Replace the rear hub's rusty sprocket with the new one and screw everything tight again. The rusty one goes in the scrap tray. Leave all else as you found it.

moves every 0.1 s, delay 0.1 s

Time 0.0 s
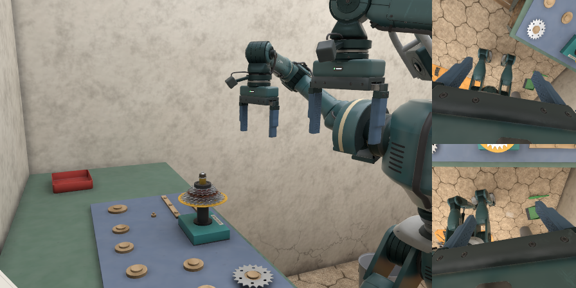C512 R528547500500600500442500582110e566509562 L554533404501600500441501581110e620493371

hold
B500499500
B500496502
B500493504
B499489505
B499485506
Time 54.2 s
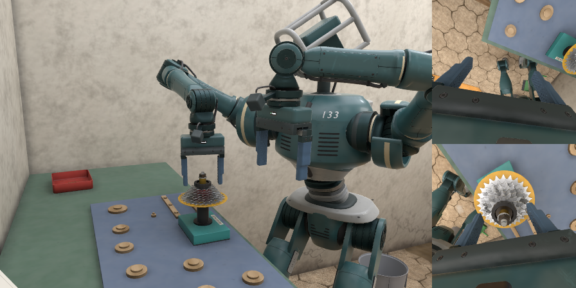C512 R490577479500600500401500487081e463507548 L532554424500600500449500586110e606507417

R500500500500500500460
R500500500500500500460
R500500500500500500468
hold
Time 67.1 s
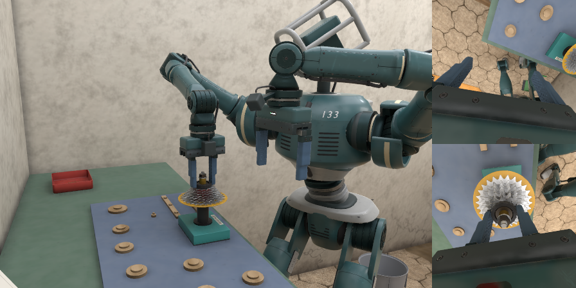C512 R490578479499600500592501538044e467502547 L532554424500600500449500586110e606506417

R501500500500559499500e498503501
R501500500500559499500e500500501
R501500500500559499500e499501501
R501500500500560499500e499501501
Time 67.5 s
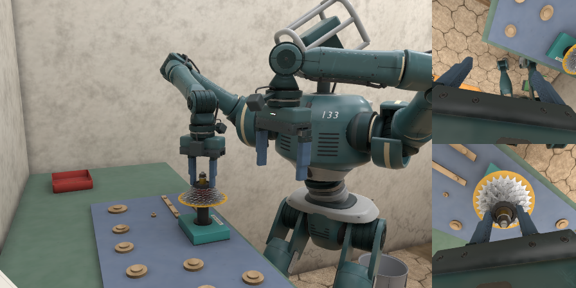C512 R490578479499600500593501462044e467502547 L532554424500600500449500586110e606507417

R501500500500559499500e498502501
R501500500500559499500e500500501
R501500500500560499500e500500501
R501500500500560499500e498502501
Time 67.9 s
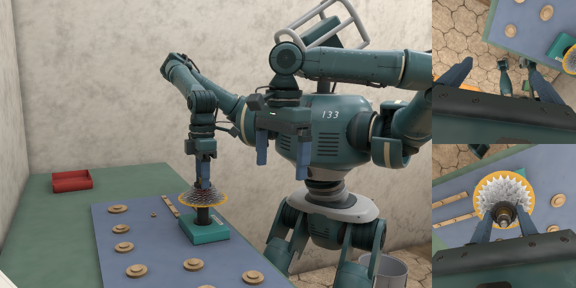C512 R490578479499600500517500402044e467502547 L532554424500600500449500586110e606507417

R501500500500559499500e499501500
R501500500500554499500
R501500500501534499500
R501500500501512499500
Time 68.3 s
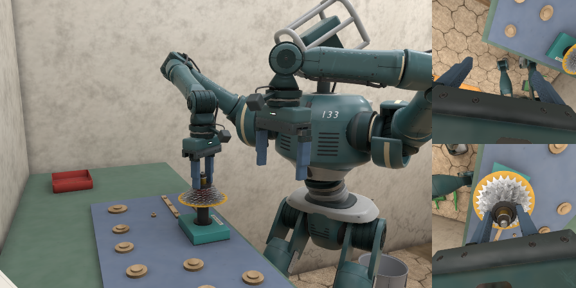C512 R490578479499600499435499424044e467501547 L532554424500600500449500586110e606507417

hold
R501500500500500499500
hold
R501500500500496499510
R501500500500475499500e493510501
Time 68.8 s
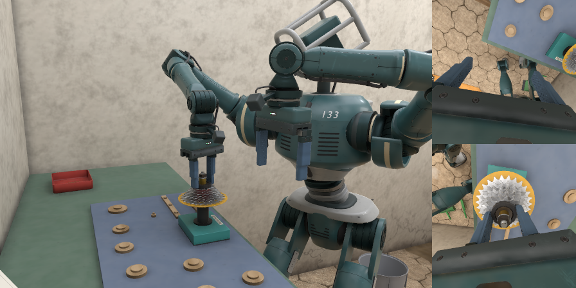C512 R490578479499600500427499431044e468500547 L532554424500600500449500586110e606507417

R500500500500453500500
R499500500500443500500e491514501
R500500500499441500500
R500500500499441500500e492514501
